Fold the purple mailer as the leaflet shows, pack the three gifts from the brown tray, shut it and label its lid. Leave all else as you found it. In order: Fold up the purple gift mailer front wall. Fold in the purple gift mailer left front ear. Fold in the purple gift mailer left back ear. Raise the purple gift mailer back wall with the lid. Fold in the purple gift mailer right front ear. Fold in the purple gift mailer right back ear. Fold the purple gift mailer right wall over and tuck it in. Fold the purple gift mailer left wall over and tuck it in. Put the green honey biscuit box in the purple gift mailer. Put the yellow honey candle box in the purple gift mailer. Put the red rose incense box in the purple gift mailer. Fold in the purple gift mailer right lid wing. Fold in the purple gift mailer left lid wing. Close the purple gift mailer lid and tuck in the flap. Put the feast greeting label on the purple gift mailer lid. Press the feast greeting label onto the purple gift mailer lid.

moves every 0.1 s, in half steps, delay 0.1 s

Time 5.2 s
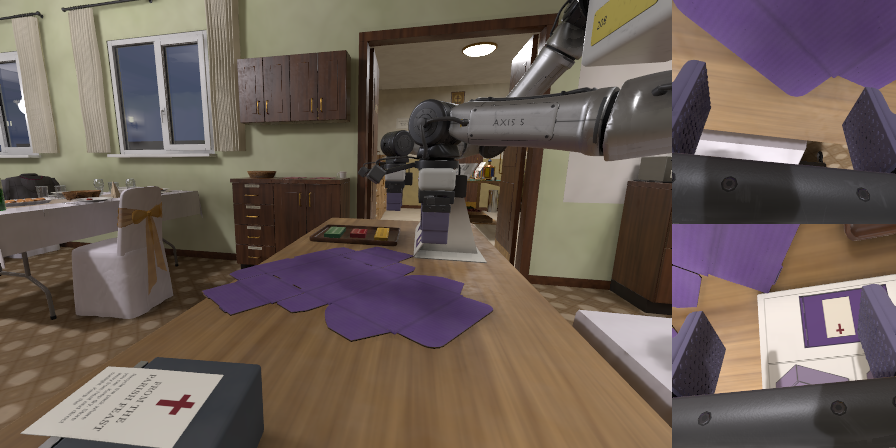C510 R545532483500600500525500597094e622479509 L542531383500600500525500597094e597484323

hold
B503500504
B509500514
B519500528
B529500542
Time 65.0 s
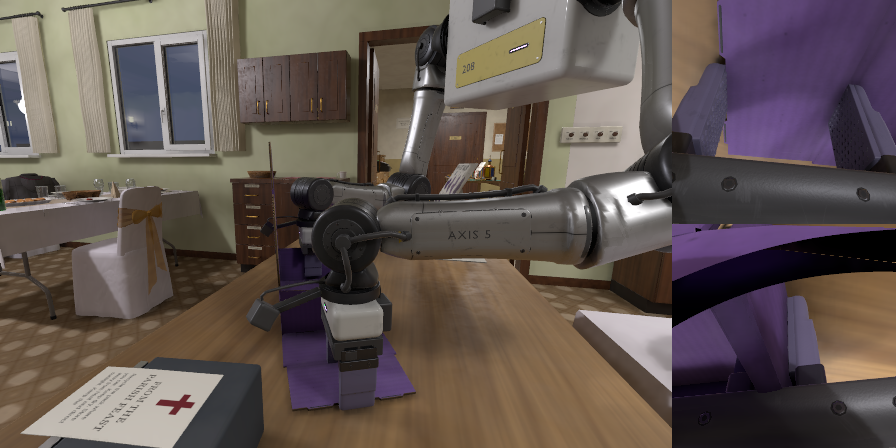C510 R488562424500600500482500598009e552519475 L504565337500600498482502598072e583506324

L502502510466500494500
L502498510460500492500
L502498512456500492504
L502498514456500492500
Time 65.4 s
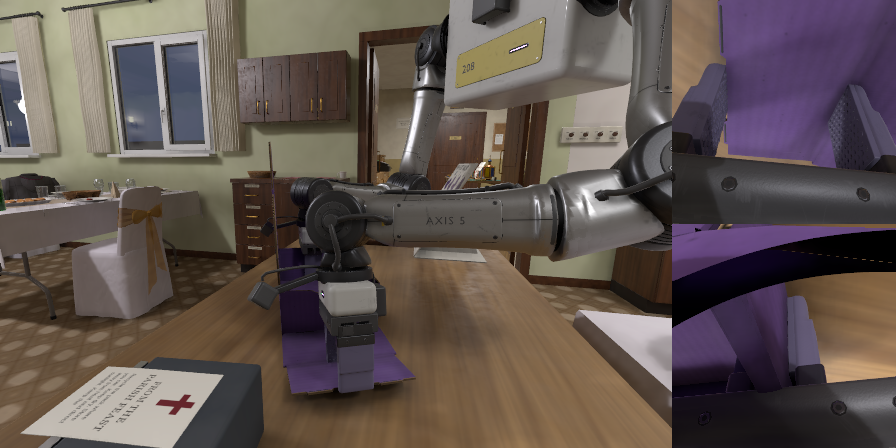C510 R488562424500600500482500598009e553519475 L504562337505596472483528594071e579506327

L502498516456500492490
L500498518456500492500
L500498524462500492519
L502494516484500496500
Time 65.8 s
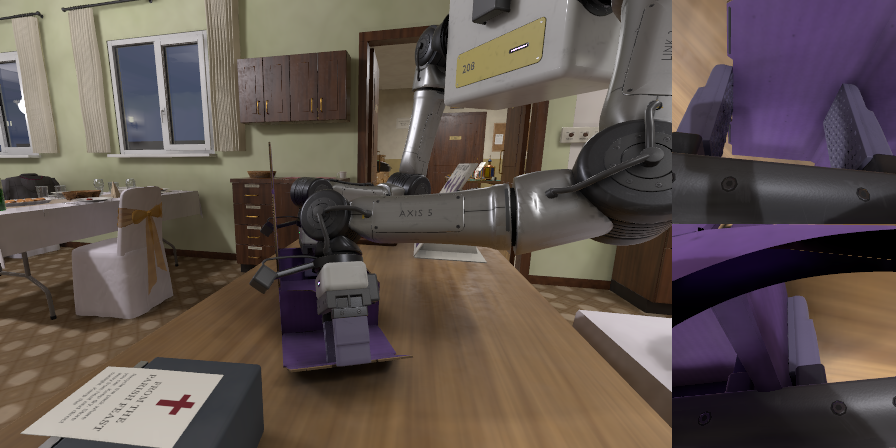C510 R488562424500600500482500598009e552519475 L503559338510582444485557581064e573506332

L504488504512500500506
L508486478536500506500
L514488446548500508500
L519498420554500510500e559482426
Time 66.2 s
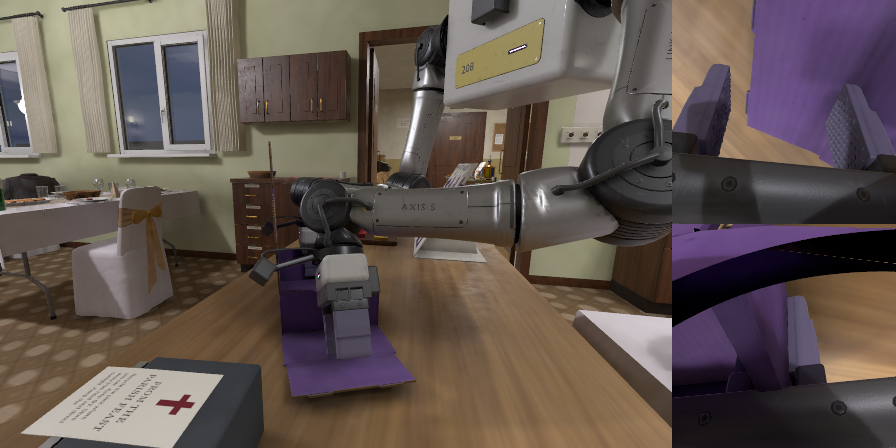C510 R488562424500600499482501598009e553519475 L504557333508591460484541590070e578505325

L519506416554500510500
L517514424552500510500
L514520434546500508500
L512530454528500506500
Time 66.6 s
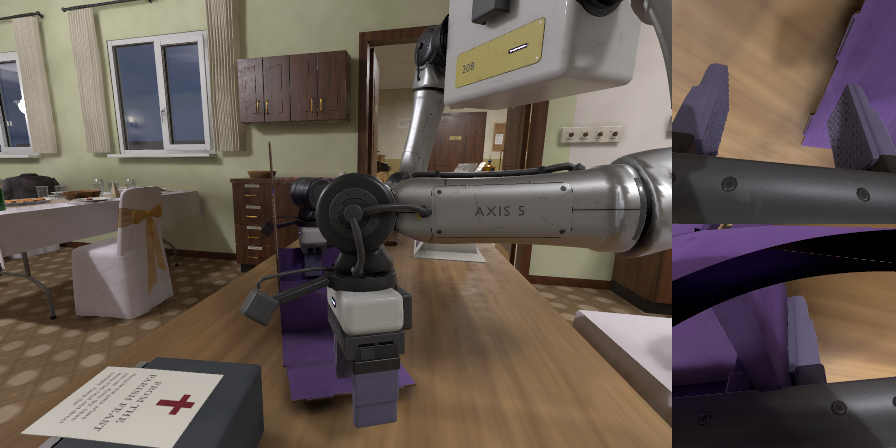C510 R488562424500600500482500598009e553519475 L507559318501600496482504598070e588501314

L508536474510500502500
L506534496
L502522506
L500512514
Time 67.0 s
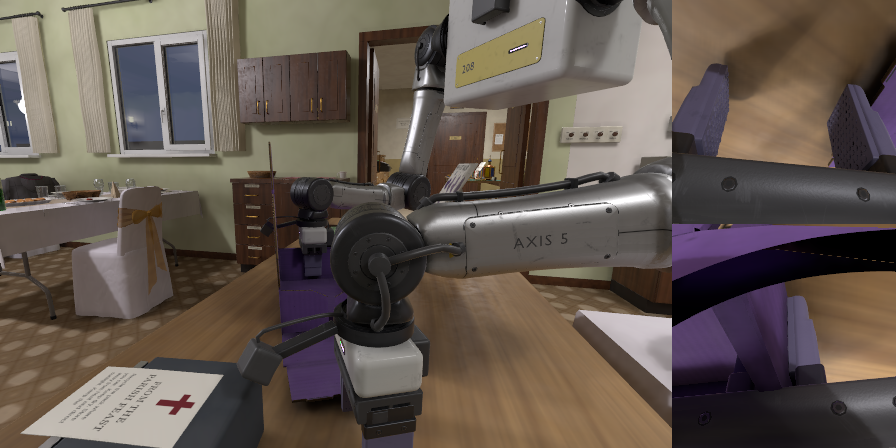C510 R488562424500600500482500598009e553519475 L508564315500600500482500598070e588501314

L500504516500500500500
L500492516506500500500
L502480512512500502500
L500466518520500504500
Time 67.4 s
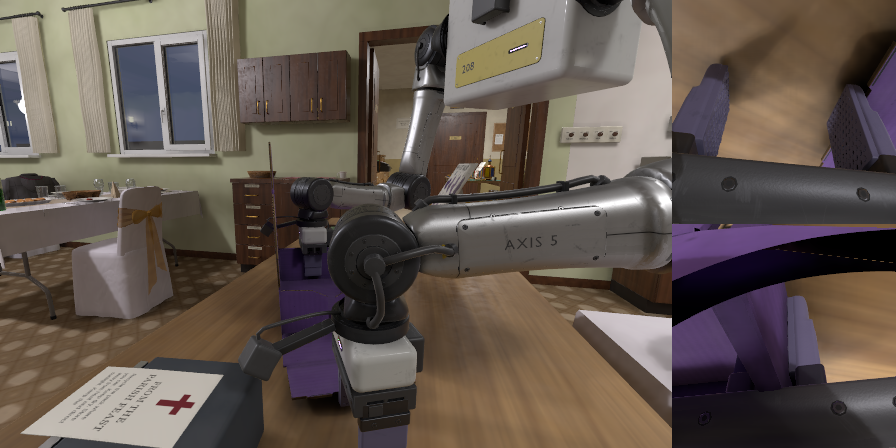C510 R488562424500600500482500598009e553519475 L507564317500600503482497598070e588502315

L498458526526500504500
L496454536530500506500
L496452544532500506500
L494452554530500504500
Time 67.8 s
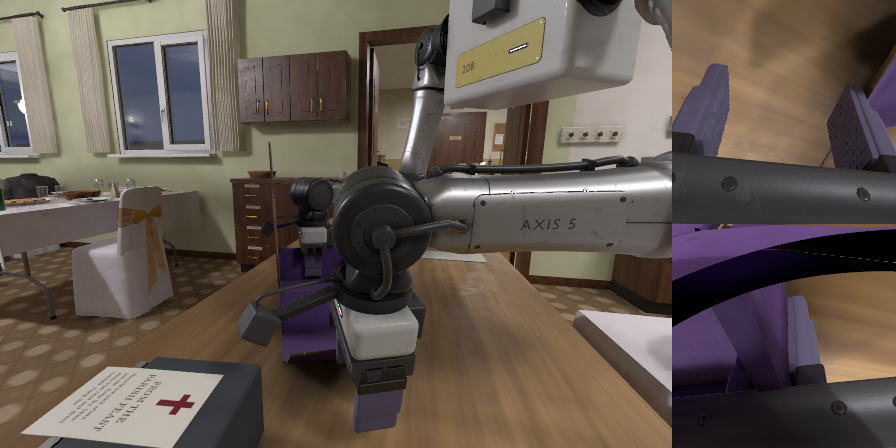C510 R488562424500600500482500598009e553519475 L506555323496598521483479596070e590502314

L492452564528500504500
L490456570524500504500
L490460570520500504503
L490468570516500502500
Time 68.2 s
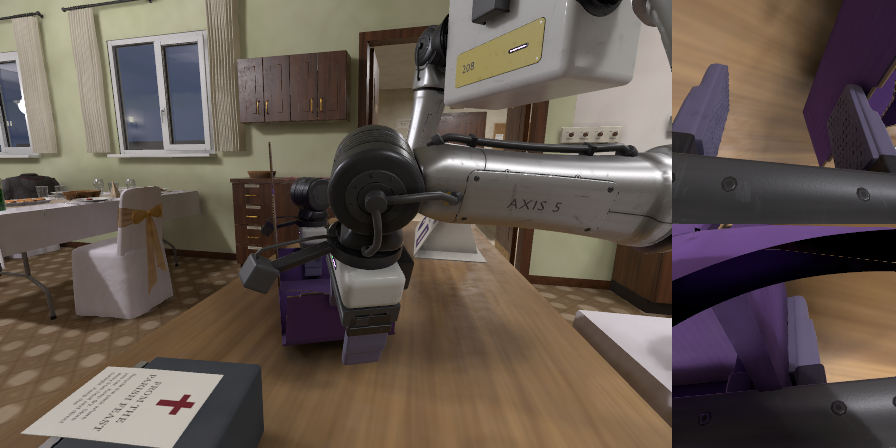C510 R488562424500600500482500598009e553519475 L504544337493592540484460590070e589504317

L489474572512500502506
L487482576508500502500
L487490576506500500508
L487500578506500500500
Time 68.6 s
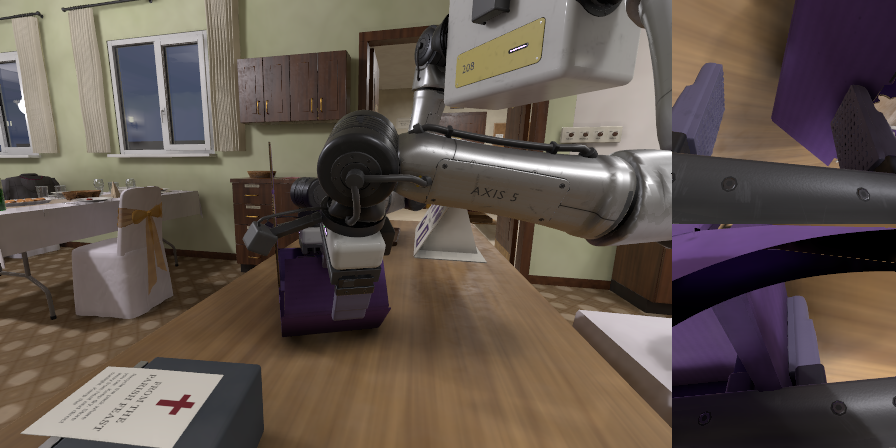C510 R488562424500600500482500598009e553519475 L501539352492589546484453587078e586506323

L487510578
L489522578504500500500
L491528572504500500497
L496534550500500500500
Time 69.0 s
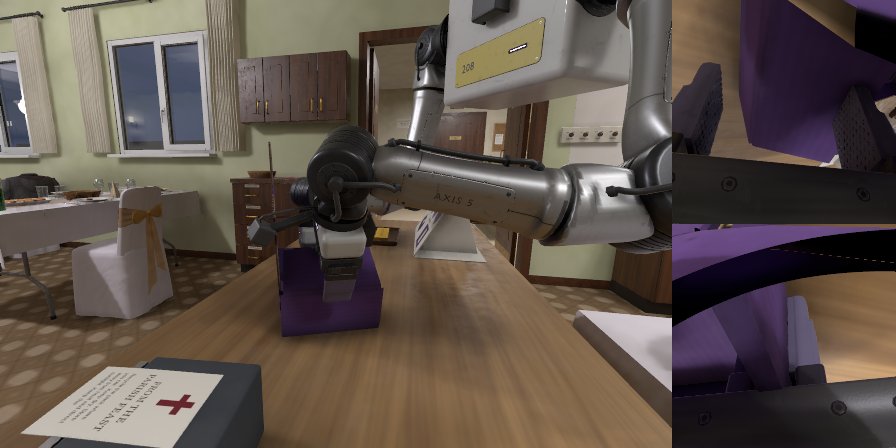C510 R488562424500600500482500598009e553519475 L498543367491587549484450585078e583509332

L498536530492500500500
L500538514482500498500
L502536508474500496481
L504534502466500494500
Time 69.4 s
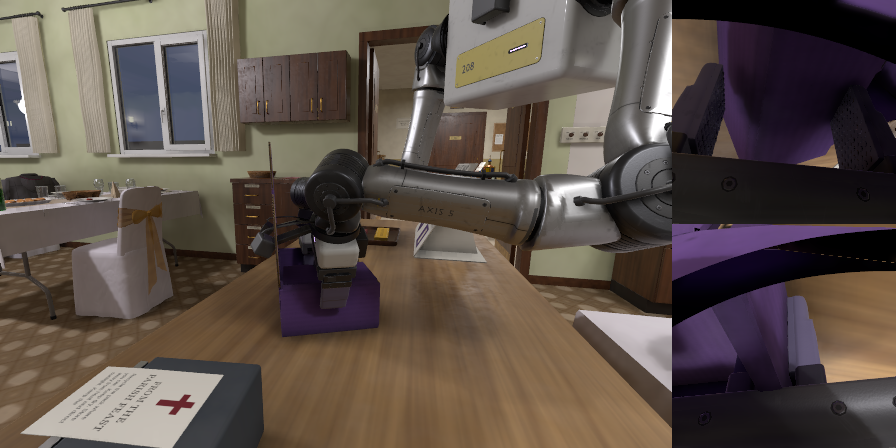C510 R488562424500600500482500598009e553519475 L497550372492591540484460590066e581510335

L504532498462500492479
L504528494464500492500
L504526492466500494490
L506526492466500494490
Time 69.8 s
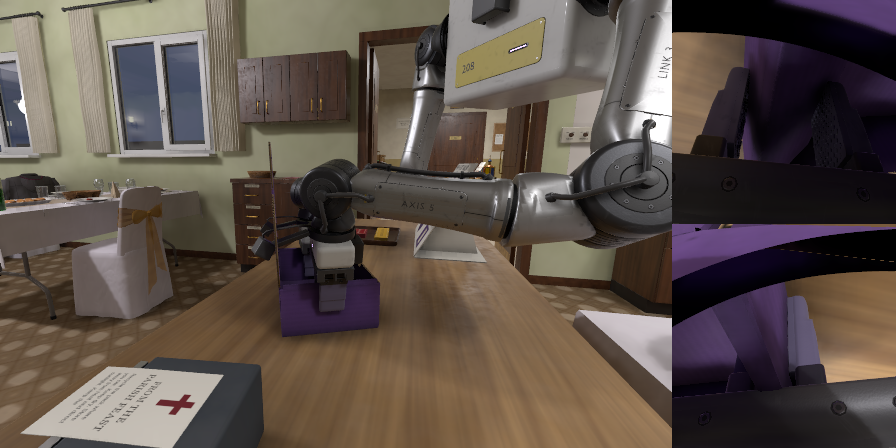C510 R488562424500600500482500598009e553519475 L498555370497599515482485597039e577509337

L506524492468500494490
L506518494480500496464
L504512498
L504508498
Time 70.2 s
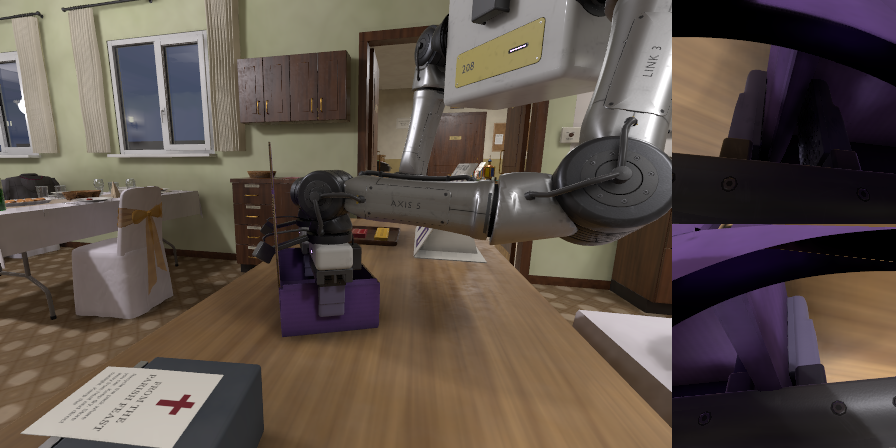C510 R488562424499600500482500598009e553519475 L498557368500600499482501598019e574509338

L504508500
L504506502
L504504500
L504504498
